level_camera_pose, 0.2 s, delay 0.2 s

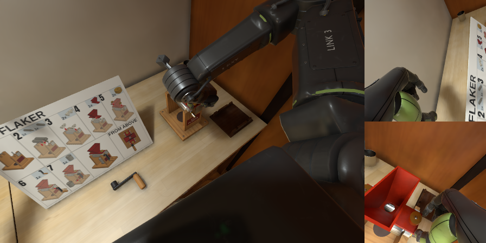R 52 431 365, -10 98 15, 80 -1 60, 16, tips 15 25 124, 16 69 126, 7 44 74, -10 40 66, -21 39 59. L -514 288 276, -1 100 1, -23 0 -97, 25, tips 15 -19 125, 15 -74 125, 7 -43 74, -10 -41 66, -21 -39 60. Base. Head -29 56. Camera 1419, 0 83 56, 100 0 0
R513608341490598515580499560016t500500500i500500500m500500500r500500500l500500500 L371572319499600501477500403025t500500500i500500500m500500500r500500500l500500500 B500500500 E500500

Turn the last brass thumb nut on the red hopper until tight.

R512608349490598514580499560016i499499500r500500499 L371572319499600500477500403024m500499500
